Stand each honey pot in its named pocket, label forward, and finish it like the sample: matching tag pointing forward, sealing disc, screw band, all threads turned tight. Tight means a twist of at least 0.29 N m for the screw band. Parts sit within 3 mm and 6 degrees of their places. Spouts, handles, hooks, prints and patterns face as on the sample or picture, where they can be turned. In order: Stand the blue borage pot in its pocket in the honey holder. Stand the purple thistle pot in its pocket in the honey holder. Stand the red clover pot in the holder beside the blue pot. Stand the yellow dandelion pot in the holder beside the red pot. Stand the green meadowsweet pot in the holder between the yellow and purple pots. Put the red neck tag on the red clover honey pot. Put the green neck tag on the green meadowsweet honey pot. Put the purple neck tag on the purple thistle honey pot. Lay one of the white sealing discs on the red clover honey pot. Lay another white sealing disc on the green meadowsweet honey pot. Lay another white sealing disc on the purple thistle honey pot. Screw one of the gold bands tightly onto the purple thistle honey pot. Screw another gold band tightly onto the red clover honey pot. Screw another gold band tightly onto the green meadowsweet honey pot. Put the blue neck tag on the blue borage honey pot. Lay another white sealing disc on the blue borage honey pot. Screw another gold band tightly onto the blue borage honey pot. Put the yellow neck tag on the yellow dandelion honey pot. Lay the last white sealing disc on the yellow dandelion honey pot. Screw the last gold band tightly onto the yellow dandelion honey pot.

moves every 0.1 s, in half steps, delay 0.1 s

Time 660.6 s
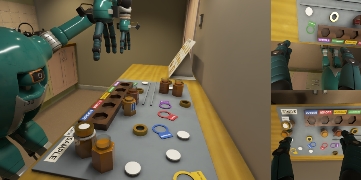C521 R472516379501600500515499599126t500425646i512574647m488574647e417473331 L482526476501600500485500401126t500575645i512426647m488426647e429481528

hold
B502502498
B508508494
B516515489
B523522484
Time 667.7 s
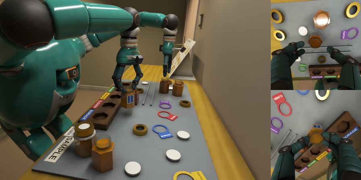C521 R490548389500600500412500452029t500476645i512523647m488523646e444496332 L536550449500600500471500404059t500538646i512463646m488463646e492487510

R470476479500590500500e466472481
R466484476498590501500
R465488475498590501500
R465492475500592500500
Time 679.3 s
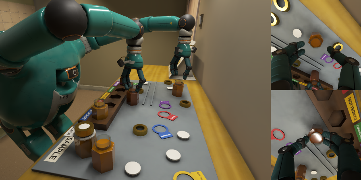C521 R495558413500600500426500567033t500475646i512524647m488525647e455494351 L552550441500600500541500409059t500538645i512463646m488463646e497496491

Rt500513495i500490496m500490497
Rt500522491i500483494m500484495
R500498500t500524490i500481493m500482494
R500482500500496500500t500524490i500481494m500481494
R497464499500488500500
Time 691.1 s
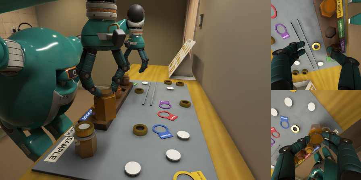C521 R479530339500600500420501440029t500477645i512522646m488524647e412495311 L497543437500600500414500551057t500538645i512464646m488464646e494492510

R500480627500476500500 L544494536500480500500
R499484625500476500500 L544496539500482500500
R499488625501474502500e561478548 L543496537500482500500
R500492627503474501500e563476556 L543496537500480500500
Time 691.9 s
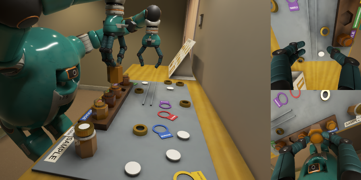C521 R479525394500600499449499414029t500477645i512522646m488524647e439487332 L516541453500600500403500525057t500538645i512464646m488464646e491493521

R500512627502476499500e556494586 L534500528500488500500
R501520624500476500500e552498593 L530500525499488498500
R500530623500476500500e547502595 L528502524499490498500
R500546609503480501500e540512585 L523504520502492499500
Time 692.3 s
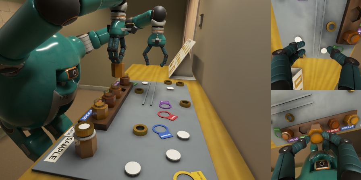C521 R479529422500600499465499406029t500477645i512522646m488524647e451485352 L523541459500600500401500515057t500538645i512464646m488464646e490494524

R500560591503482501500 L521504516502494499500
R501570557502484499500 L518506514500494500500
R500568527502488499500 L514504511500494500500
R499556507502492499500 L510504506
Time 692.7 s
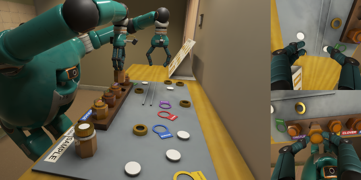C521 R479542439500600500478500403029t500477645i512522646m488524647e459490367 L527542462500600500401500510057t500538645i512464646m488464646e490495526

R500540500 L506506504500498500500
R499520498500498500500
R499506498
hold
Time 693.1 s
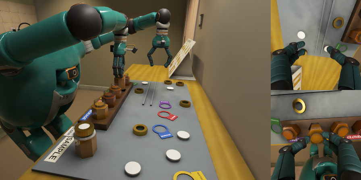C521 R479550439500600500481500402029t500477645i512522646m488524647e461495367 L529543463500600500400500509057t500538645i512464646m488464646e490495526

hold
L500500500t500502501i500498501m500498501
Lt500511504i500489503m500489503
Lt500524504i500477503m500480503
Lt500529501i500468500m500469500
Lt500525497i500476498m500472497
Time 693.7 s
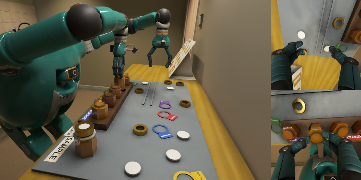C521 R479550439500600500481500402029t500477645i512522646m488524647e461495367 L529543463500600500400500509078t500548649i512454649m488454649e490495526

Lt500516496i500483497m500481497
Lt500509497
hold
hold
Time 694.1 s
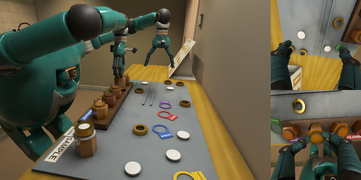C521 R479550439500600500481500402029t500477645i512522646m488524647e461495367 L529543463500600500400500509126t500574646i512427647m488427647e490495526

hold
R501500502 Lt500490500i500508500m500509500
R502502504 Lt500487500i500512500m500512500
R504504503500502500500 Lt500488500m500511500
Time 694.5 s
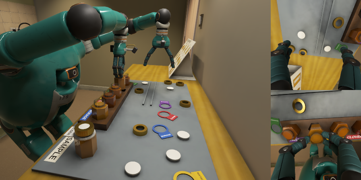C521 R479550439500600500481500402029t500477645i512522646m488524647e461495367 L529543463500600500400500509126t500574645i512428647m488428647e490495526

R504506503 Lt500491499i500510499m500511499
R504506503500502500500 Lt500493500i500510500m500511500
R501508502 Lt500494500i500511500m500511500
R500508500 Lt500494500i500511500m500512500
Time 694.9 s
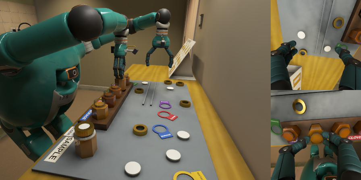C521 R480551440500600500479500402029t500477645i512522646m488524647e461496368 L529543463500600500400500509099t500559645i512442647m488444647e490495526

R500508500 Lt500494500i500511499m500512497
R500510500 Lt500493500i500511495m500512493
R498510501 Lt500492500i500512489m500513486
R500510500 Lt500491498i500513485m500511487
